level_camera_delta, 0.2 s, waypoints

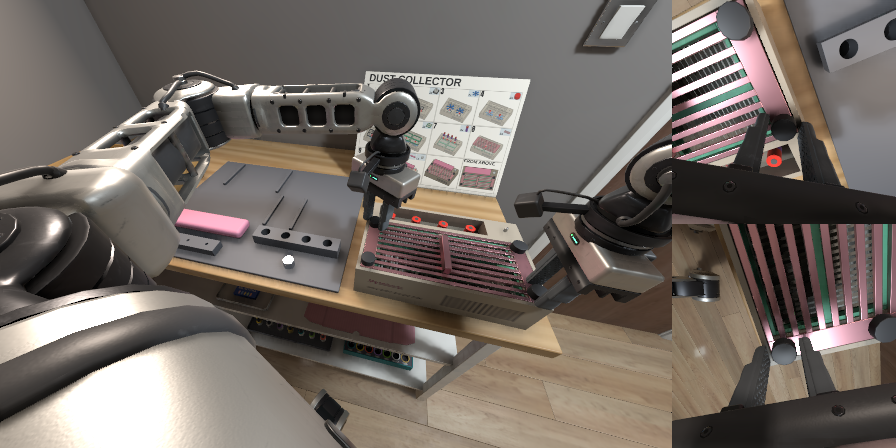R 312 311 180, 0 100 0, 27 0 96, 31. L 80 312 339, 0 100 0, -65 -1 76, 31. Base. Head 37 44. Camera 1224, 0 69 72, 100 0 0

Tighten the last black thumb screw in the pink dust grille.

R500500500500444500500 L500500500500443500500 E496499
